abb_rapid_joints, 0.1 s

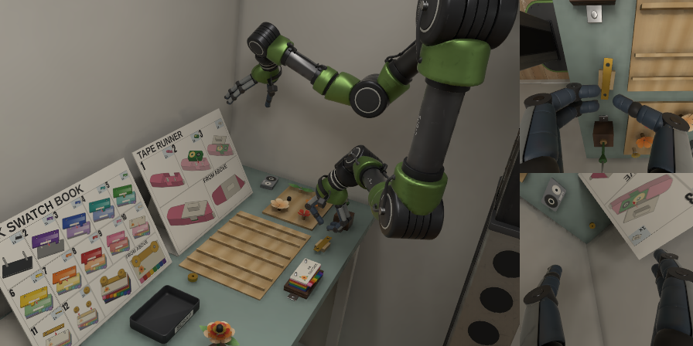R joints -1 29 82 -36 -108 -58, 694 -277 1121, 45 -4 -89, 52 82 22, 126, tips 0 -75 146, 12 74 147, -12 74 147. L joints -60 -5 91 -35 -63 -116, 324 -83 892, 0 -1 -100, 99 -11 0, 16, tips 0 17 129, 12 -16 130, -12 -16 130. Torso joints 816. Base. Camera -7 1119 1675, 37 -81 -46, -88 -46 9
T_ROB_R: MoveAbsJ [-1.2,29.2,82.0,-36.0,-107.7,-57.8], vmax, fine, tool0;
T_ROB_R: g_MoveTo 126.1;
T_ROB_R: Set_thumb [0.0,-74.9,145.6];
T_ROB_R: Set_index [11.5,73.7,146.7];
T_ROB_R: Set_middle [-11.5,73.7,146.7];
T_ROB_L: MoveAbsJ [-59.7,-5.3,90.7,-35.1,-63.4,-116.4], vmax, fine, tool0;
T_ROB_L: g_MoveTo 15.6;
T_ROB_L: Set_thumb [0.0,16.9,129.1];
T_ROB_L: Set_index [11.5,-15.8,130.4];
T_ROB_L: Set_middle [-11.5,-15.8,130.5];
Set_torso [816.2];
Set_base [0.0,0.0,0.0];

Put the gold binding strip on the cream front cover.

T_ROB_R: Set_thumb [0.0,-74.8,145.6];
T_ROB_R: Set_index [11.5,73.6,146.8];
T_ROB_R: Set_middle [-11.5,73.6,146.8];
T_ROB_L: MoveAbsJ [-59.8,-4.7,87.8,-35.8,-61.6,-114.8], vmax, fine, tool0;
T_ROB_L: g_MoveTo 15.8;
T_ROB_L: Set_thumb [0.0,16.9,129.2];
T_ROB_L: Set_index [11.5,-15.7,130.4];
T_ROB_L: Set_middle [-11.5,-16.1,130.5];
Set_base [-0.1,0.2,0.0];
